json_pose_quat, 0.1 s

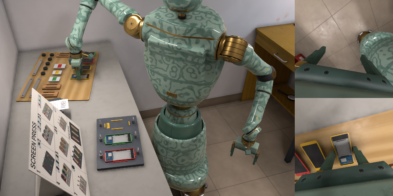R 202 -559 822, 0 0 -100, 87 50 0, 57. L 83 407 528, 1 0 -100, 0 -100 0, 110. Base. Camera 1240 459 1744, -69 -38 -61, -48 87 0
{"right": {"position": [0.202, -0.559, 0.822], "rotation": [0.001, -0.499, -0.866, -0.001], "gripper": 0.057}, "left": {"position": [0.083, 0.407, 0.528], "rotation": [0.001, -1.000, 0.001, -0.004], "gripper": 0.110}, "base": [0.000, 0.000, 0.000]}

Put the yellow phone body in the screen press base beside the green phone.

{"right": {"gripper": 0.048}}
